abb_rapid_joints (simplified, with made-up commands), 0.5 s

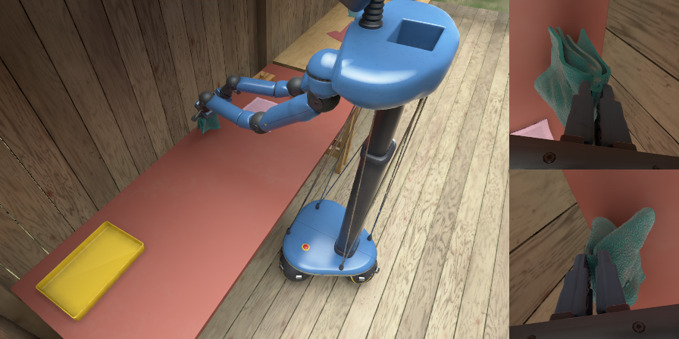R joints -20 44 51 -7 -61 -58, 769 12 976, 57 10 -82, -82 21 -54, 11. L joints -4 43 54 16 -65 -99, 784 107 977, 50 -29 -81, 83 -9 55, 9. Torso joints 737. Base. Camera -253 1140 2055, 39 -56 -73, -84 -54 -3
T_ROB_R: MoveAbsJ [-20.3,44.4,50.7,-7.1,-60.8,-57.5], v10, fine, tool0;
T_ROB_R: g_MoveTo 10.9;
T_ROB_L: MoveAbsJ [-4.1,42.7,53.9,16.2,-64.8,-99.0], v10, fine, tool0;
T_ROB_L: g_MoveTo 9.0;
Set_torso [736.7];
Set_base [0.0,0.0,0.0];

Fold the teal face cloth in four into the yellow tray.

T_ROB_R: MoveAbsJ [-20.3,44.4,50.8,-7.2,-60.8,-57.4], v300, fine, tool0;
T_ROB_R: g_MoveTo 7.2;
T_ROB_L: MoveAbsJ [-4.1,42.7,54.0,16.1,-64.8,-99.1], v300, fine, tool0;
T_ROB_L: g_MoveTo 5.2;
Set_base [-2.1,143.7,-0.1];
